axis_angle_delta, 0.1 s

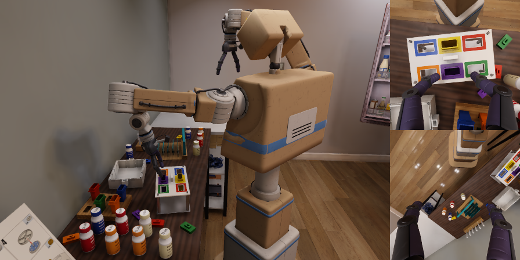R 380 -135 513, 2 0 -100, 0 100 0, 126, tips 0 -74 146, 0 74 147. L 296 346 149, -17 -25 -95, -81 59 -1, 61, tips 0 39 146, 0 -38 147. Base. Camera -544 837 683, 73 -59 -35, -63 -78 -1

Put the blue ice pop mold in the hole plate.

right position: 0.0 0.0 0.0
left position: 2.4 4.8 0.4; rotation: 0.73 -0.53 -0.43 5.9; gripper: 6.1; thumb: 0.0 0.0 0.0; index: 0.0 0.0 0.0
